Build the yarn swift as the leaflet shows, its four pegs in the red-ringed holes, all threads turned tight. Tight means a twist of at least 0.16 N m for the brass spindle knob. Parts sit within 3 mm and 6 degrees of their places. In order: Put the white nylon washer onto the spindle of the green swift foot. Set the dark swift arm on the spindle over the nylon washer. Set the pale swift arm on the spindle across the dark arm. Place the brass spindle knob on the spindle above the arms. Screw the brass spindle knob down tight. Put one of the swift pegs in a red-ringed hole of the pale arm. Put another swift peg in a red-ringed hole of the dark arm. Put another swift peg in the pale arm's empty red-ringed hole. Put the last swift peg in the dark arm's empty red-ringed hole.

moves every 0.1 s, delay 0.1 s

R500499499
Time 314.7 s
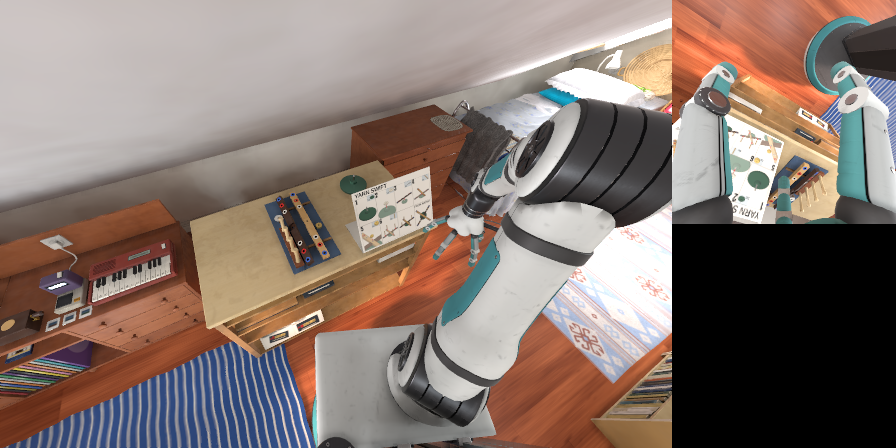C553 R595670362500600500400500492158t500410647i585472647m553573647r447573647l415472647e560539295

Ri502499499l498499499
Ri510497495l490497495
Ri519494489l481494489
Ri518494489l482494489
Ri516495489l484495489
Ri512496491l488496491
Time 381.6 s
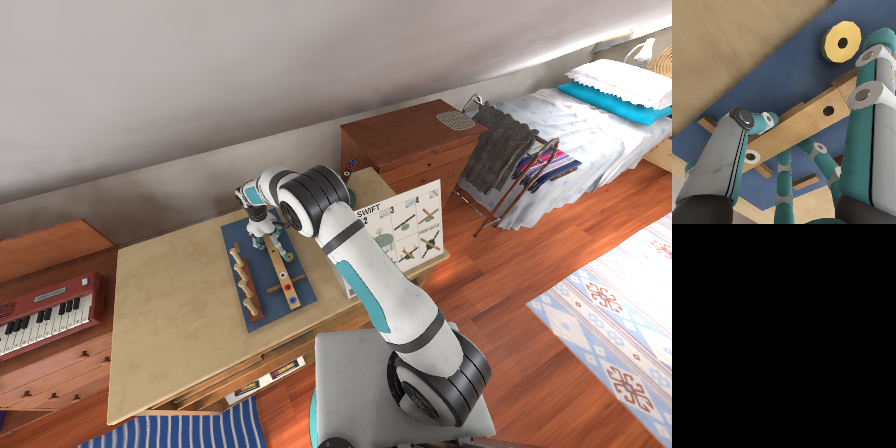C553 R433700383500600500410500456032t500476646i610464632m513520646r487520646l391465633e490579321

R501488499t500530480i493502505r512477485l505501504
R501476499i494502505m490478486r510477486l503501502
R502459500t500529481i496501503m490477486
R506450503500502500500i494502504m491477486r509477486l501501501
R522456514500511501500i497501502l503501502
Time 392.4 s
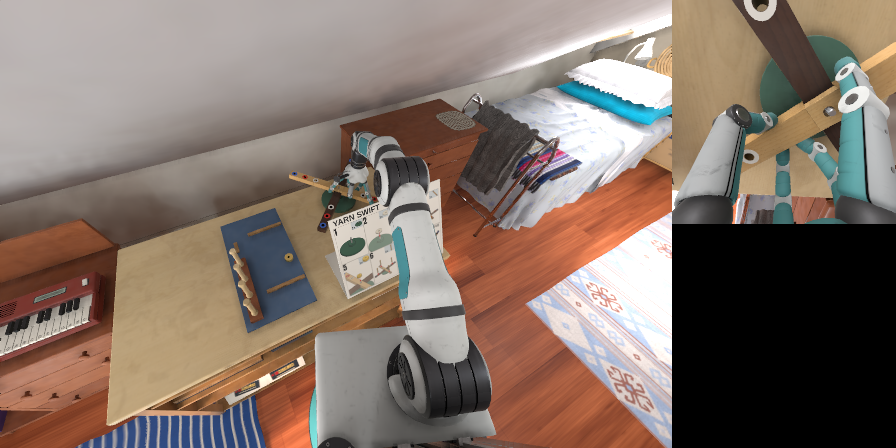C553 R517691441490600501531502595031t500475646i590470645m513518645r485518646l404469643e533591346

R502493499502500505500
R502490499
R501491499
R500493499
hold
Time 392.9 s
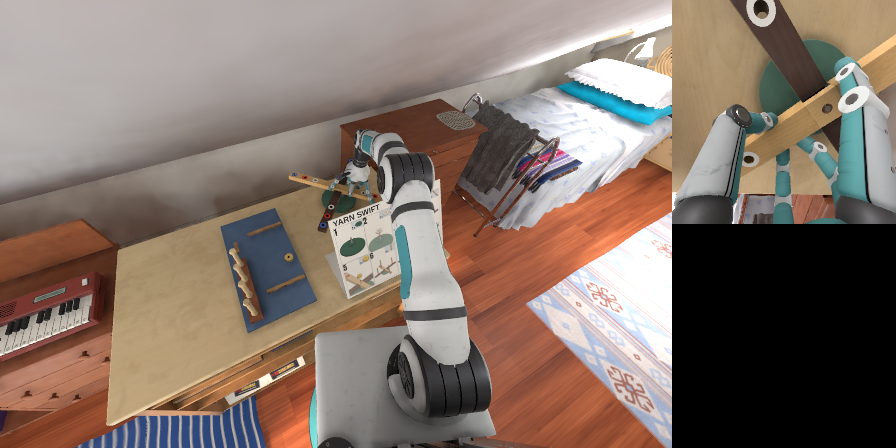C553 R517689440487599503531502595032t500475646i590470645m514518645r485518646l404469643e535587344

hold
hold
R501500499500500499500
R501501499500501498500
R501501499
R502500499
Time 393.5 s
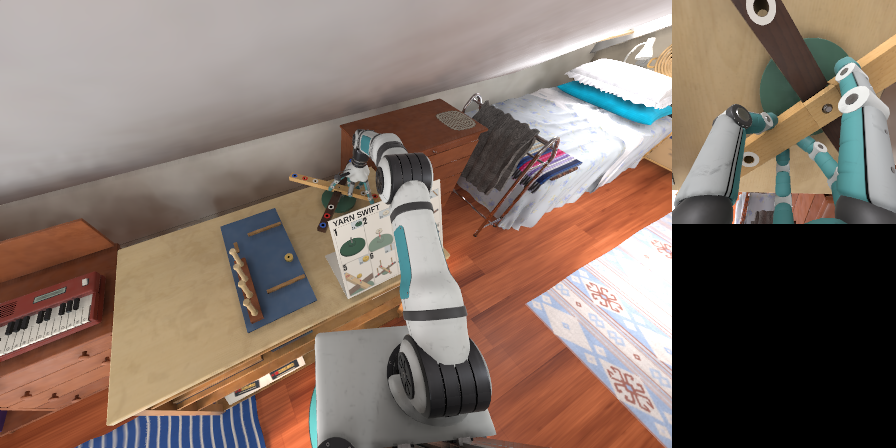C553 R517689440489599502532501595032t500475646i590470645m514518645r485518646l404469643e534588345

R502500500r497476489
hold
R500499500
hold
R499499499
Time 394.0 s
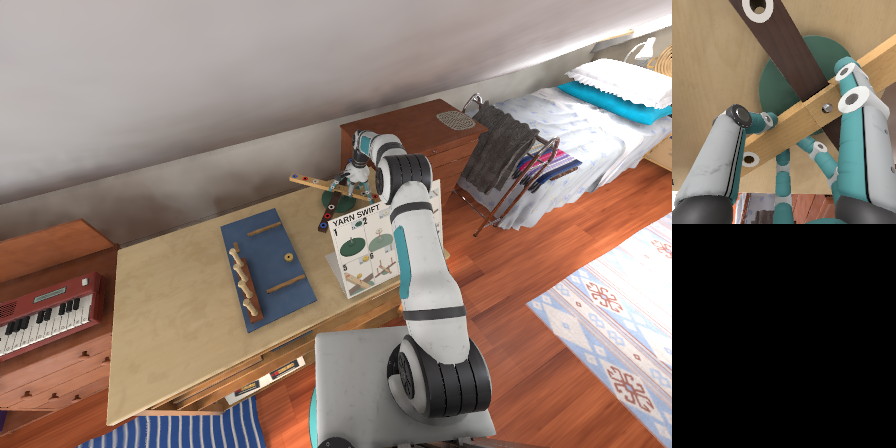C553 R517690441489599502532501595032t500475646i590470645m514518645r485518646l404469643e534589345

R499499498
hold
R501498497
hold
R502499498
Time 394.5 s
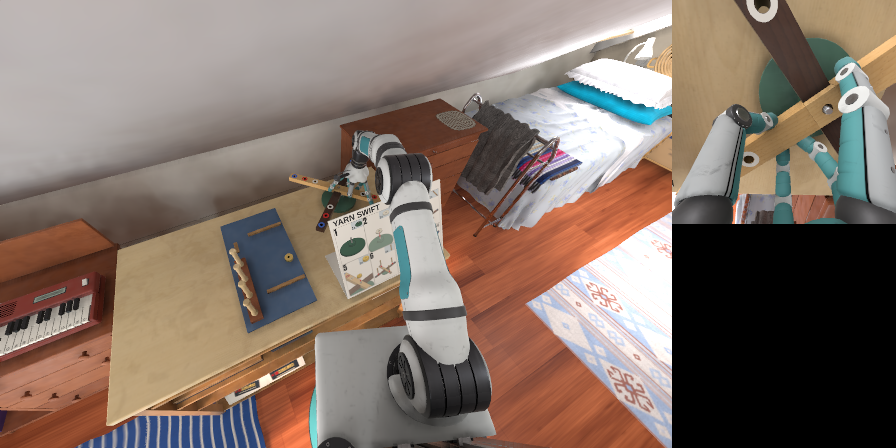C553 R516690440489599503532501595032t500475646i590470645m514518645r485518646l404469643e534588345

R503499499
R503499499
R502499499
R500500500500500499500
R500501500499500498500
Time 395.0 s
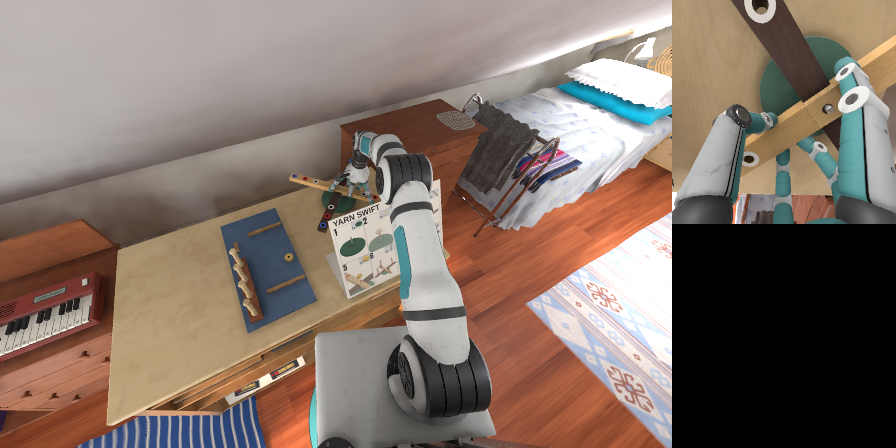C553 R517691440489599502532501595032t500475646i590470645m515518645r485518646l404469643e534589345

R500501500499500497500
R500503499499500497500
R500505498499500498500
hold
hold
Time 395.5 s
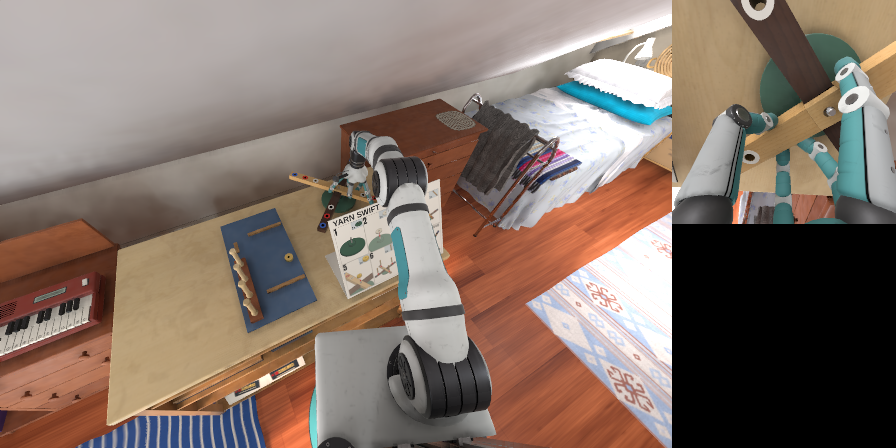C553 R517691441493600501532502595032t500475645i590470645m514518645r485518646l404469643e533591346

hold
R501498499501500502500
R502493499502500504500
R502491498502500503500t500532478m504475489r498475488
R501491498
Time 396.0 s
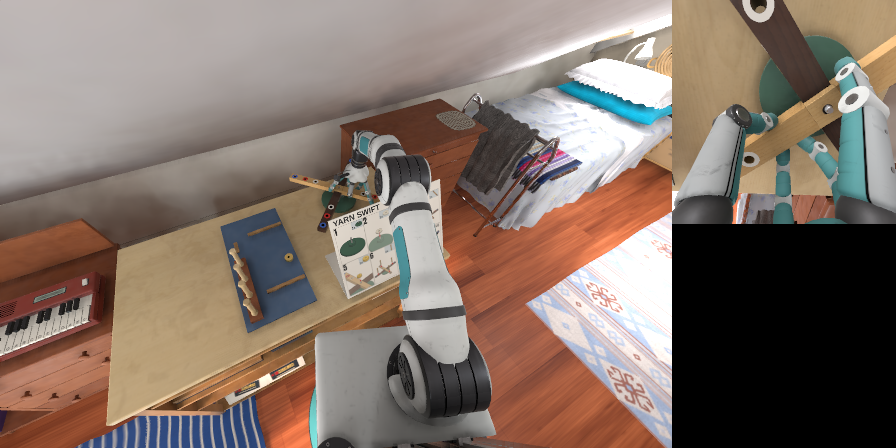C553 R517690440489599502532501595032t500475645i590470645m515518646r485518646l404469643e534588345

R500493499
hold
hold
hold
R501499499500500501500m502475488
R501500498
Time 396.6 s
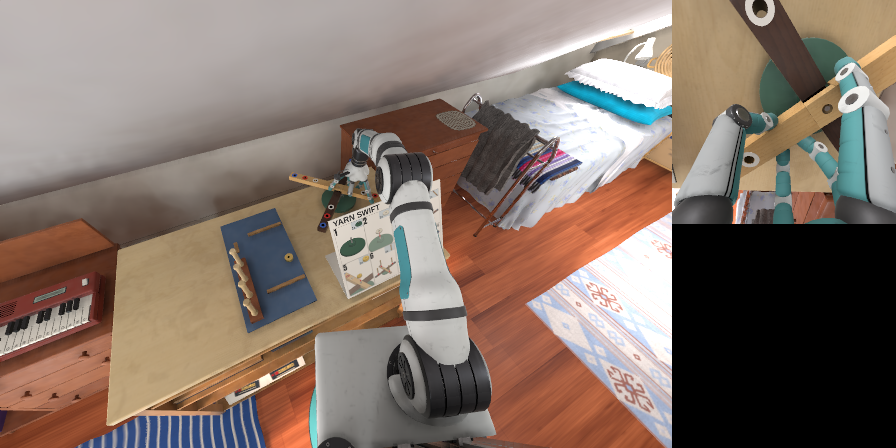C553 R517689440489599502532501595032t500475645i590470645m515518646r485518646l404469643e534588345

R502501498
R502501498
R502500499
R502499501r499476489
R501499501
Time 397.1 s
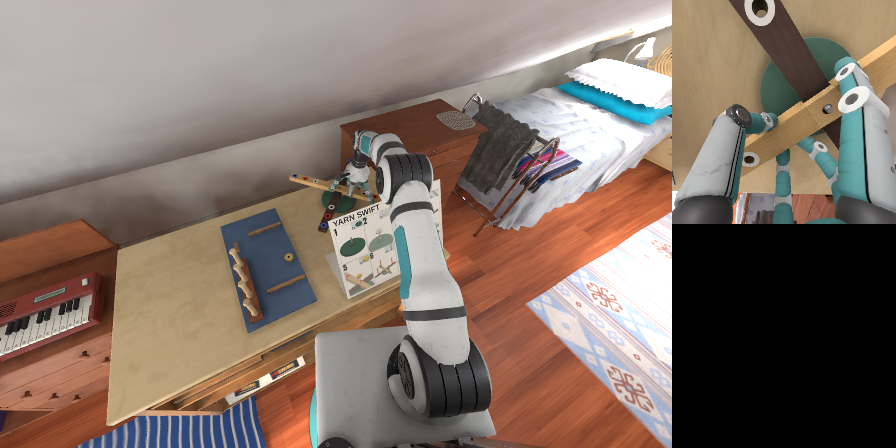C553 R517690440489599502532501595032t500475645i590470645m515518646r485518646l404469643e534588345

R499499500
hold
R499498498
R500498497
R501499497
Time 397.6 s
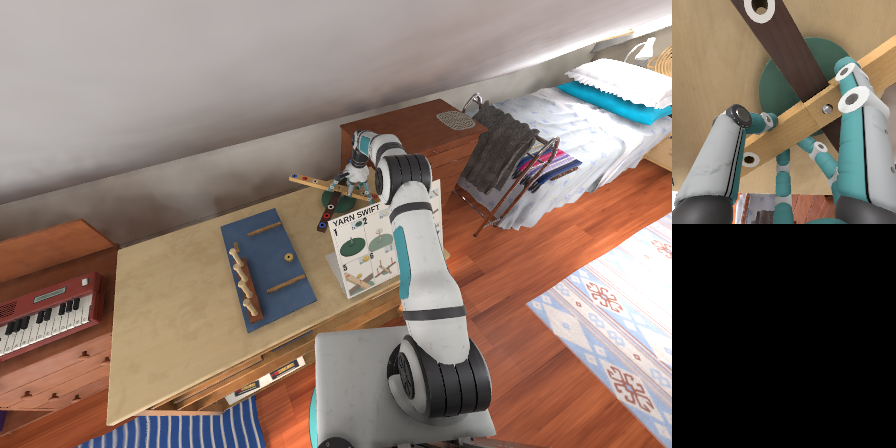C553 R516690440489599502532501595032t500475645i590470645m515518646r485518646l404469643e534588345

R502499497
R503499498
hold
R502499499
R501499500500500500500
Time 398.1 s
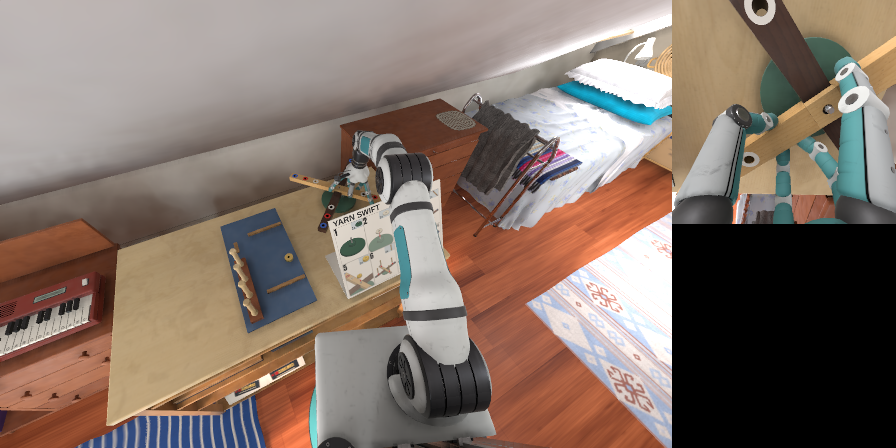C553 R517690440489599502532501595032t500475645i590470645m515518646r485518646l404469643e534588345

R500499500500500499500
R500500500500500498500t500532479m501475488r500476488
R500501499499500498500
R500503499499500498500
R500505499499500498500
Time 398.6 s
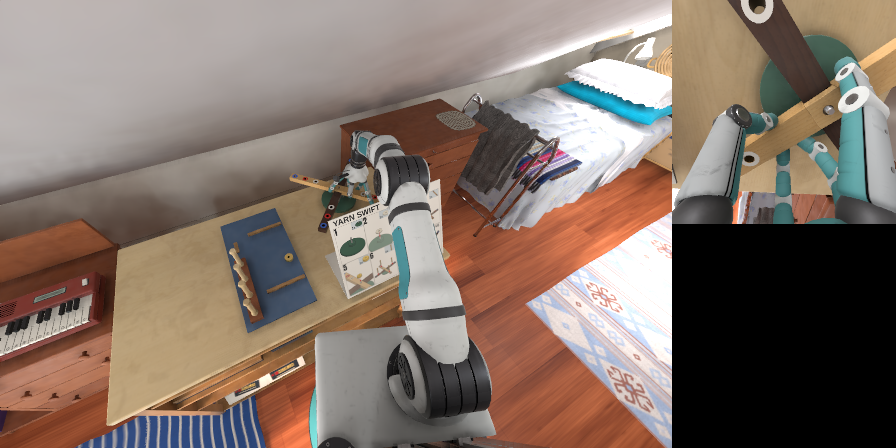C553 R517691440492600501532501595032t500475645i590470645m515518645r485518646l404469643e533590345

hold
hold
R501502498500500499500
hold
hold
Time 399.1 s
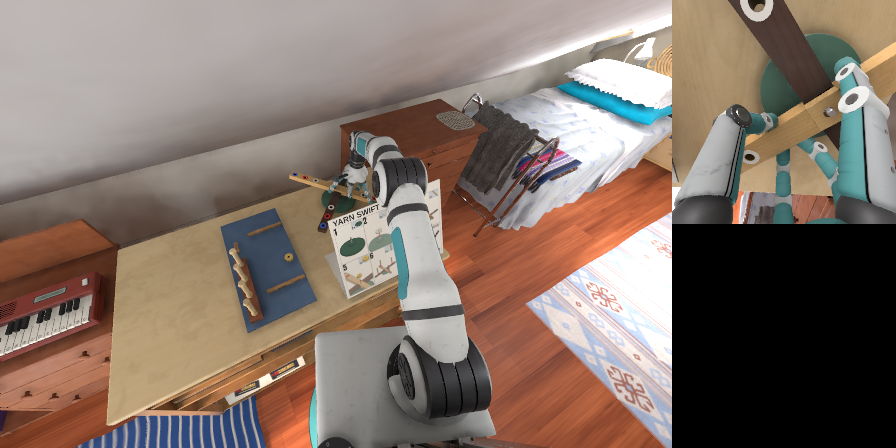C553 R517691441493600500532502595032t500475645i590470645m514518645r485518646l404469643e533591346

R501494499
R501485499
R501476498
R501470498
R501468499
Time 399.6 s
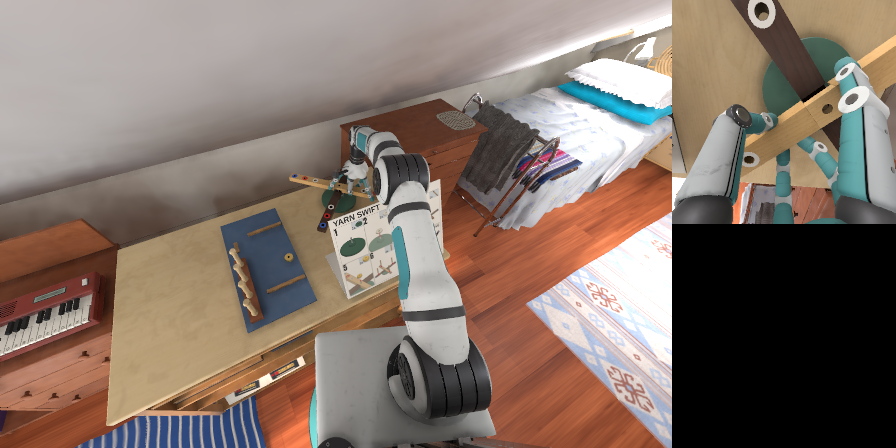C553 R517683440494600500532501595032t500475645i590470645m515518646r485518646l404469643e533586344

R501470499
R501474499
R501480499m500475487r501476488
R501488499
hold
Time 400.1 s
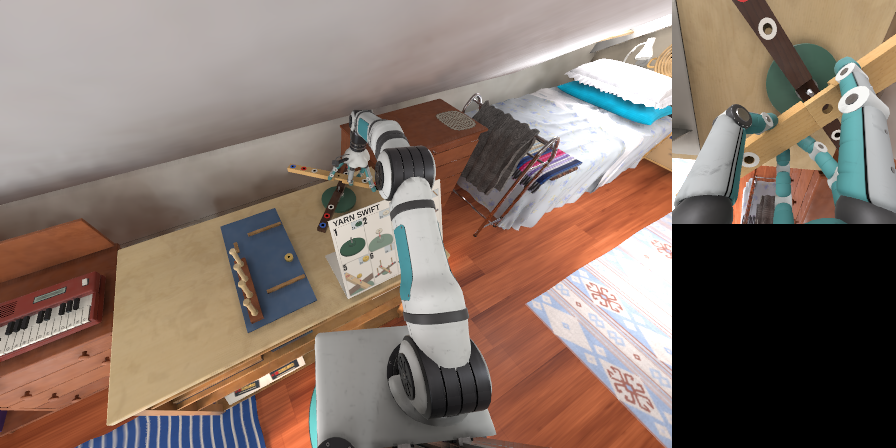C553 R517672440494600500532501595032t500475645i590470645m515518646r485518646l404469643e533582342

hold
hold
R502510500501499504500
R502521501502498506500
R503524500502498505500
R501519500
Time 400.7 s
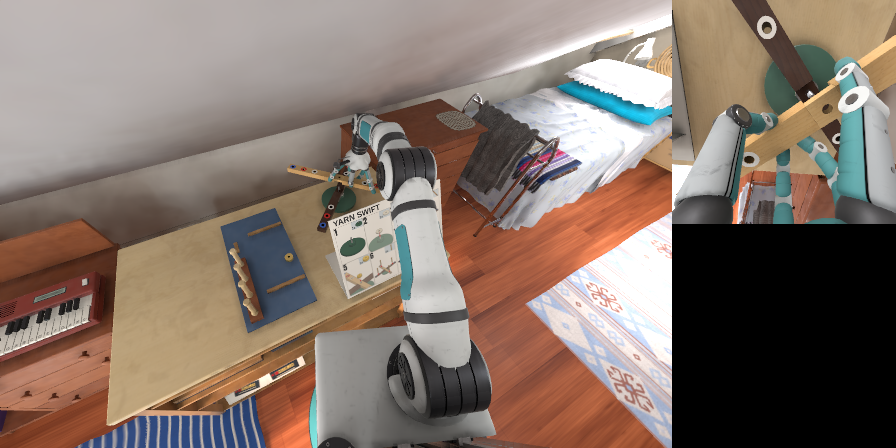C553 R517678441489599501530502595032t500475645i590470645m515518645r485518646l404469643e534584343

R500514499
R500511499
R501507499
R501504499
R501503499
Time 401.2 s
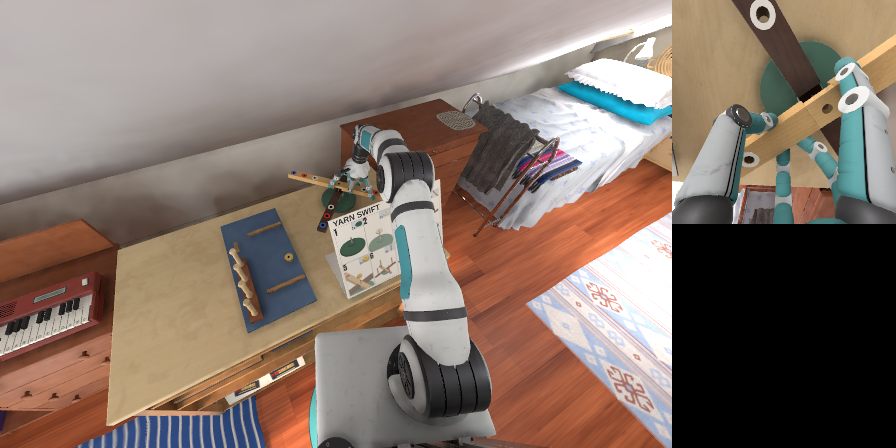C553 R517685441488599502530501595032t500475645i590470645m515518645r485518646l404469643e534587344

R501503499
R501503499
R502502499
R502501498
R502500498m499475487
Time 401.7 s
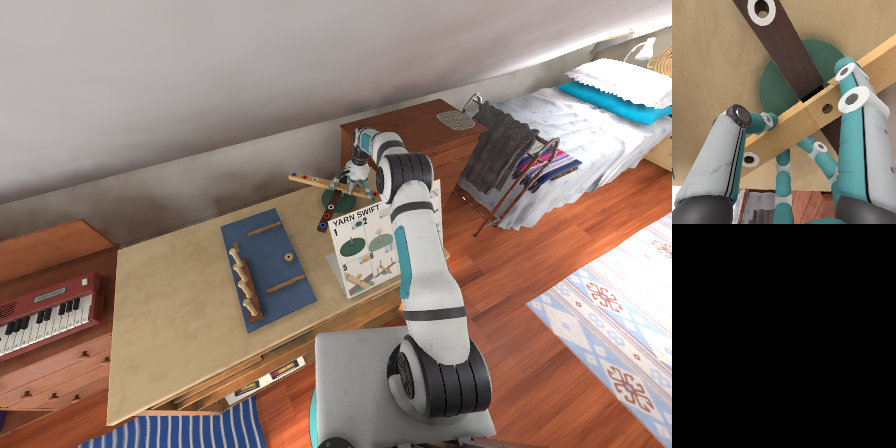C553 R517688441488599502530501595032t500475645i590470645m515518645r485518646l404469643e534588345

R500499499
R499500500
hold
R501500499
hold
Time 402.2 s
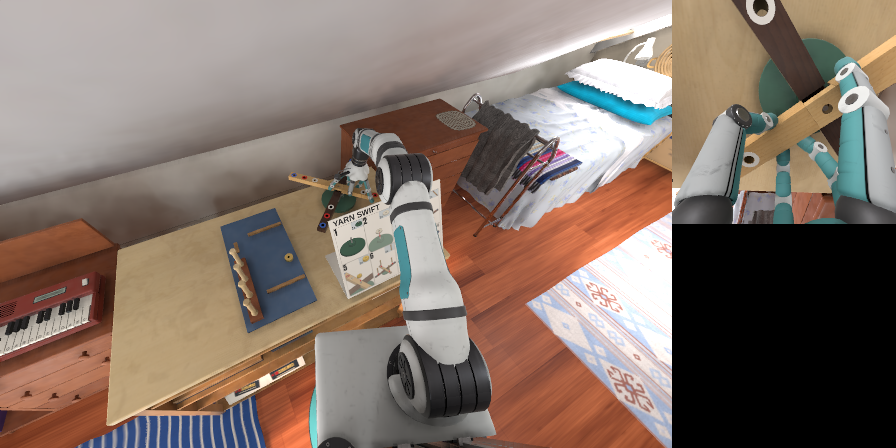C553 R517688441488599502530501595032t500475645i590470645m515518645r485518646l404469643e534588345

hold
hold
R502499498
R502499497
R501500498
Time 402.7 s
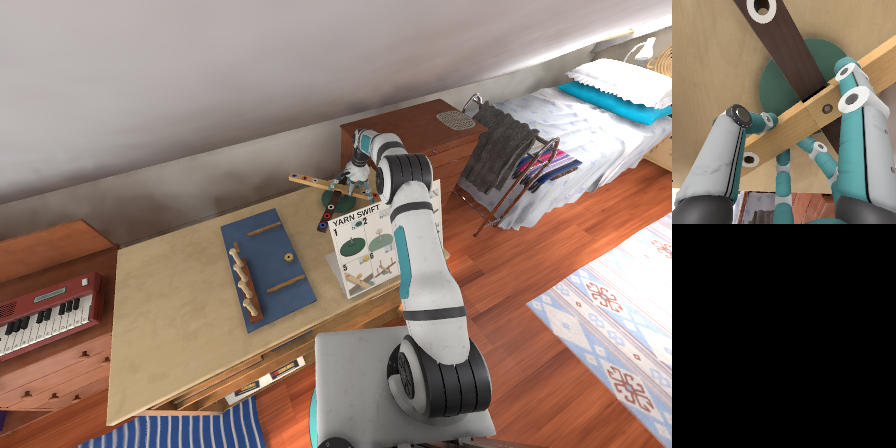C553 R517689440488599502530501595032t500475645i590470645m515518645r485518646l404469643e534588345

R501500499
R501500499
R501500499
hold
R502499499
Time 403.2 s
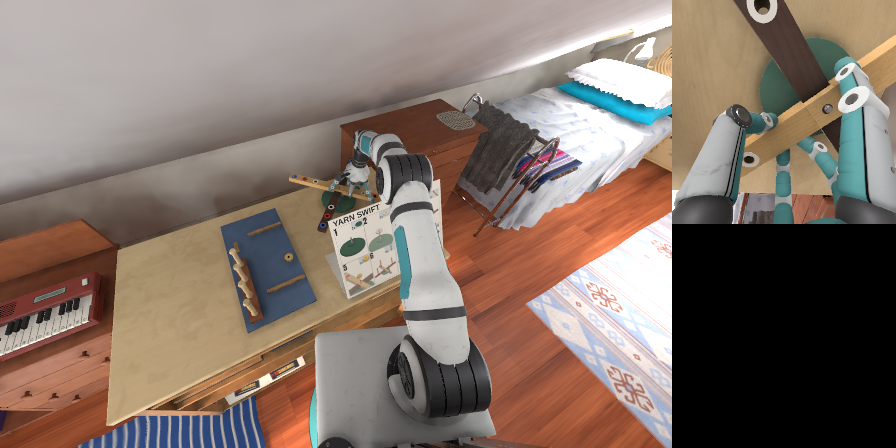C553 R517690440488599502530501595032t500475645i590470645m515518645r485518646l404469642e534588345

hold
R501499500
R500499500
R499499499t500531479m498475486r502476488
R500499497
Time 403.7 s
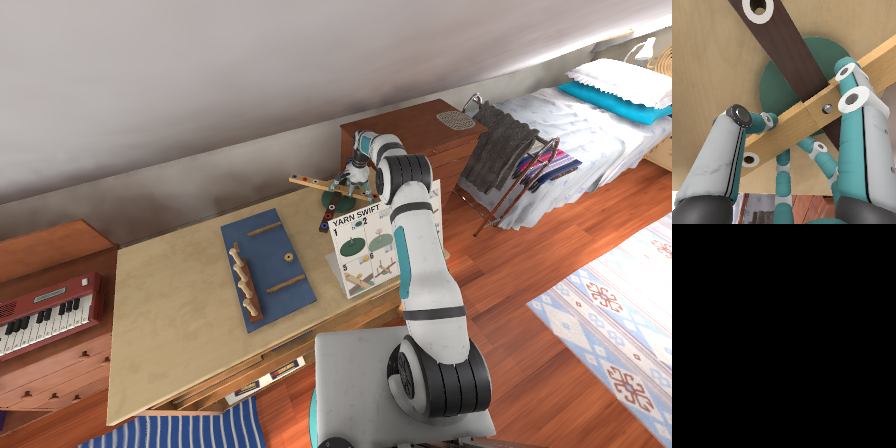C553 R517690441488599502530501595032t500475645i590470645m515518645r485518646l404469642e534589345

hold
R502498498500500500500
R502499499
R501500500499500498500
R500502500499500497500
R500503499499500497500
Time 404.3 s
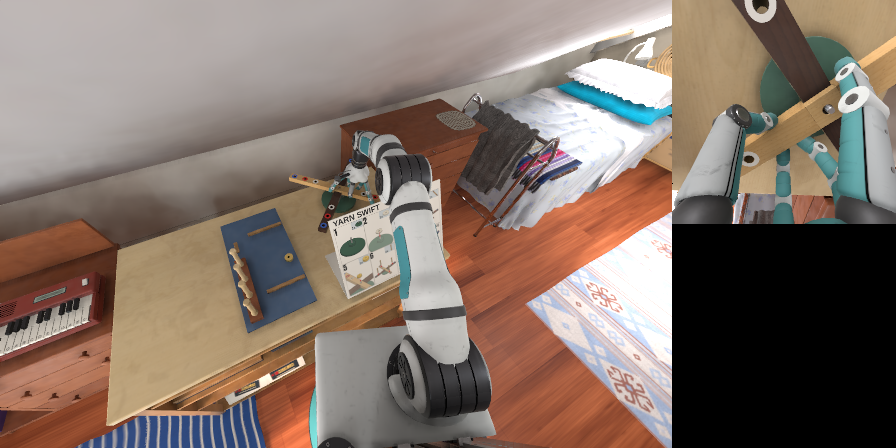C553 R517691441491600501530502595032t500475645i590470645m514518645r485518646l404469642e533590345

R500504499
R501503499500500499500
R501502499m499476489
hold
hold
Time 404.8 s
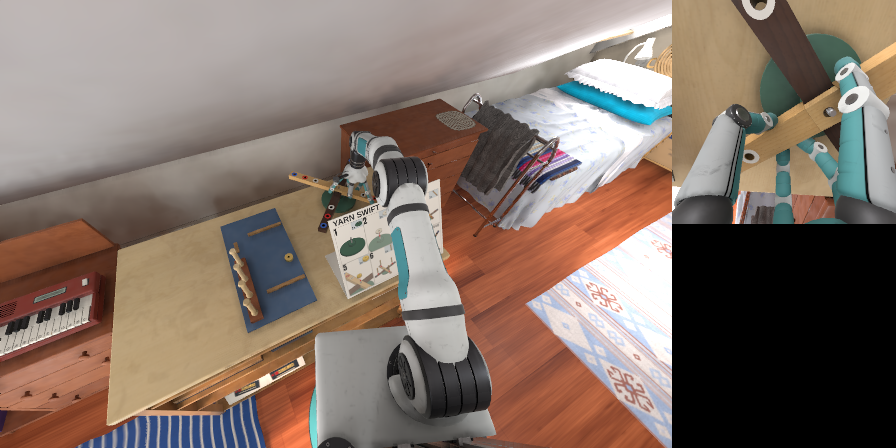C553 R517692441493600501530501595032t500475645i590470645m514518644r485518646l404469642e533591346

R502497498501500502500
R502493498502500504500
R502491498501500504500
R501491499
hold
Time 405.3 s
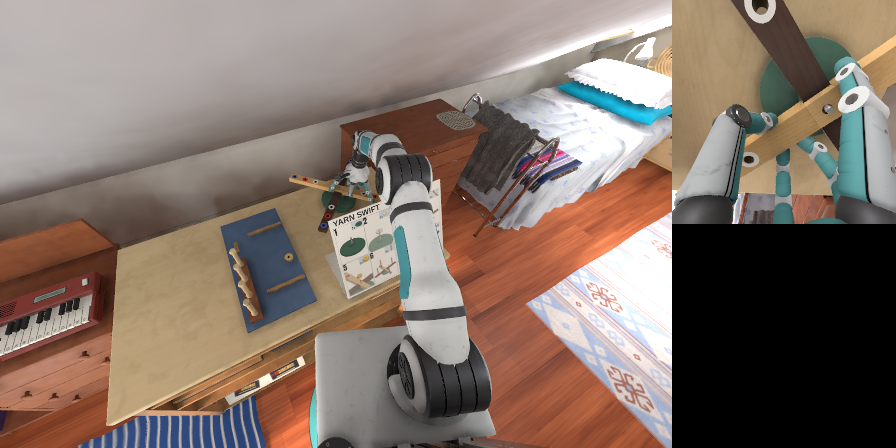C553 R517689440488599502530502595032t500475645i590470645m514518645r485518646l403469642e534588345

hold
R501498498500500500500m498475487r503476488
hold
R501498499
hold
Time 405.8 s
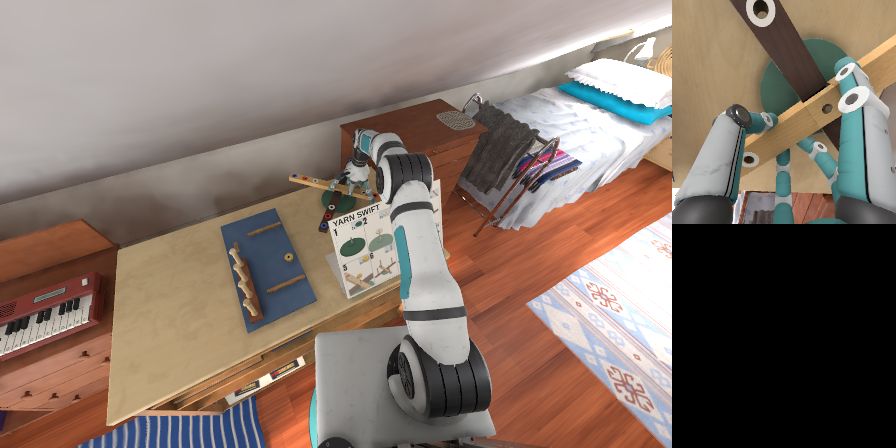C553 R517689440489599502530502595032t500475645i590470645m514518645r486518646l403469642e534588345

R500499499
R500500499
R501501499
R501501499
R501500499
R502499499
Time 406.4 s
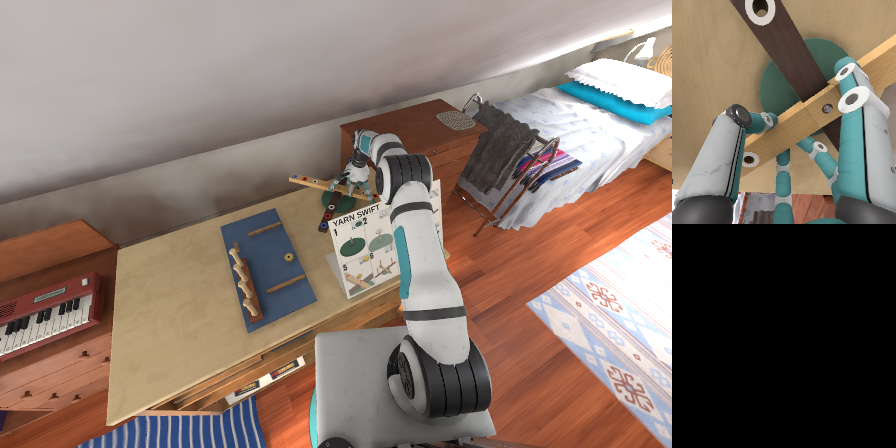C553 R517690440489599502530502595032t500475645i590470645m514518645r486518646l403469642e534589345

R502499499
hold
R500499500
hold
R499499499
